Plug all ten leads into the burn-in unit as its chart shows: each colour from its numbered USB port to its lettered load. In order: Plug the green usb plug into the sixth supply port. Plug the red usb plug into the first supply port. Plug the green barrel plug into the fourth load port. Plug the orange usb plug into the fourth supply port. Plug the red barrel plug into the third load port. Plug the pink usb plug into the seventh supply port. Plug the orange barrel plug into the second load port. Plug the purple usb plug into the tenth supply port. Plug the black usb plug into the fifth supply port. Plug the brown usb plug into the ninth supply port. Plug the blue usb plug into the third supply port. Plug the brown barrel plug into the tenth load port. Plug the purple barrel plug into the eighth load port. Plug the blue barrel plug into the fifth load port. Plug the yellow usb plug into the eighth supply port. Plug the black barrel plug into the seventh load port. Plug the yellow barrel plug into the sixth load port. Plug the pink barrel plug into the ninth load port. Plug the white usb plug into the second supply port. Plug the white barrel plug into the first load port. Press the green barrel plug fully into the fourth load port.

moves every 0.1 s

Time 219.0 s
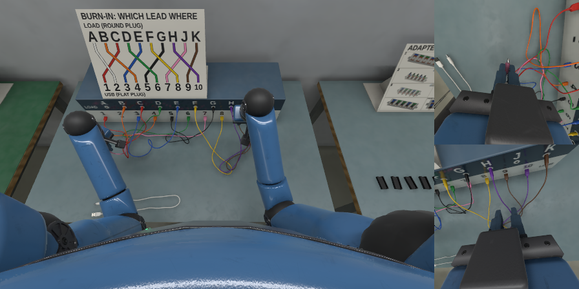C562 R526654357496592540600503501020e545648274 L398673336482597514542494590008e437650264 E500562

R553498490503501498500 L552490495504519501500
R553499491502501498500 L552491496503519500500
R553500492501501498500 L553493497503520499500
R553501494501500497500 L554494498503520499500
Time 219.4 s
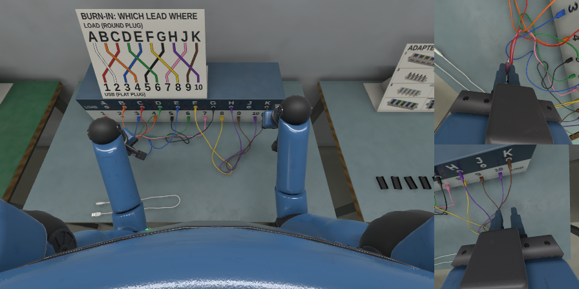C562 R549653353499591542600501501020e552650266 L421669334487596524567491574008e444652254 E500562

R553502495 L553494498502519500500
R553504496499501498500 L553494500502519500500
R553506497 L553495501502520500500
R551507499498501499500 L553496502502520500500
